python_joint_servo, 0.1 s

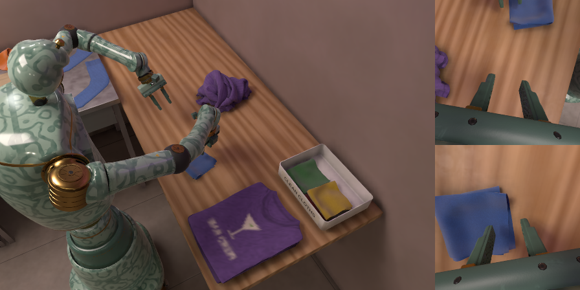R joints 77 -1 -92 46 111 -87 -42, 541 6 847, -7 12 -99, 91 42 -2, 42. L joints 85 68 -97 115 101 -53 -28, 459 235 952, 26 -45 -85, -97 -12 -23, 40. Torso joints 356. Base. Camera 191 -871 1984, 27 58 -77, 89 -45 -3
right.servo_j([1.341, -0.015, -1.611, 0.802, 1.930, -1.518, -0.741])
right.gripper.move(0.042)
left.servo_j([1.489, 1.179, -1.701, 2.000, 1.770, -0.924, -0.488])
left.gripper.move(0.040)
torso.move(0.356)
base.move(0.000, 0.000, 0.000)

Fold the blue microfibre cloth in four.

right.servo_j([1.352, 0.002, -1.609, 0.838, 1.904, -1.490, -0.734])
